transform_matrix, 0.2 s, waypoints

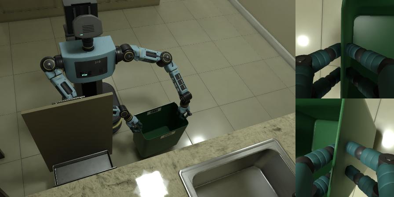R 382 254 347, 29 49 -83, 25 -87 -42, 0, tips 19 -6 131, 19 8 130, -19 7 130, -19 -7 131. L 379 617 347, 14 8 -99, 10 -99 -7, 0, tips 19 7 130, 19 -6 130, -19 -6 129, -19 7 130. Camera 1210 -190 1911, -54 31 -79, 36 93 12
right matrix: 0.925 0.251 0.286 0.382 0.086 -0.870 0.485 0.254 0.370 -0.424 -0.826 0.347; gripper: 0.000; thumb: 0.019 -0.006 0.131; index: 0.019 0.008 0.130; middle: -0.019 0.007 0.130; ring: -0.019 -0.007 0.131
left matrix: 0.986 0.098 0.136 0.379 0.088 -0.993 0.078 0.617 0.143 -0.065 -0.988 0.347; gripper: 0.000; thumb: 0.019 0.007 0.130; index: 0.019 -0.006 0.130; middle: -0.019 -0.006 0.129; ring: -0.019 0.007 0.130

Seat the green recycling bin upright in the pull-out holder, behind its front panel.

right matrix: 0.927 0.250 0.281 0.382 0.085 -0.867 0.491 0.254 0.366 -0.431 -0.825 0.379; thumb: 0.019 0.015 0.119; index: 0.019 -0.021 0.112; middle: -0.019 -0.021 0.112; ring: -0.019 0.021 0.111
left matrix: 0.986 0.097 0.136 0.379 0.087 -0.993 0.079 0.617 0.142 -0.066 -0.988 0.379; thumb: 0.019 -0.010 0.120; index: 0.019 0.022 0.111; middle: -0.019 0.016 0.115; ring: -0.019 -0.019 0.113
